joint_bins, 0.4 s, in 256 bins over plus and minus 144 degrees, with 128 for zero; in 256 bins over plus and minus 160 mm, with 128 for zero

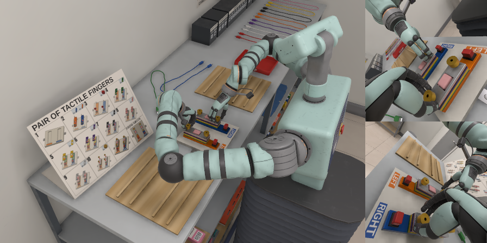R joints 77 59 -67 133 83 -68 51, 384 -46 918, -1 -2 -100, 45 89 -2, 24, tips 12 21 104, 17 59 105, 3 57 105. L joints 75 49 -59 98 127 -80 -21, 470 58 919, 0 2 -100, 21 98 2, 23, tips 13 -22 104, 17 -58 105, 3 -58 105. Torso joints 210. Base. Camera 11 926 1847, 36 -64 -68, -87 -50 1

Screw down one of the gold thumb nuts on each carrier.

128 123 131 112 165 119 69 82 128 128 128 128 128 128 128 128 128 130 134 121 145 91 137 189 81 128 128 128 128 128 128 128 127 128 128 128 128 128
